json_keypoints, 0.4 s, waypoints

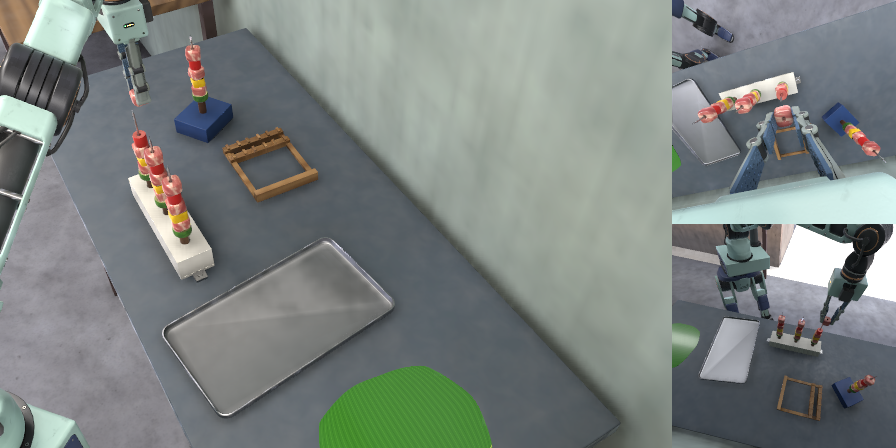R 683 131 287, -1 -1 -100, 64 77 -1, 28. Base. Camera -187 -550 1042, 65 22 -73, 33 -95 1
{"arm": {"points": [684.4, 131.4, 406.6, 667.9, 112.2, 286.8, 699.0, 149.1, 286.4]}, "base": [0.0, 0.0, 0.000]}

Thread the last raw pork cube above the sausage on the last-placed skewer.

{"arm": {"points": [673.9, 140.3, 404.7, 658.8, 122.7, 284.9, 687.1, 156.5, 284.5]}, "base": [0.1, 0.2, 0.000]}
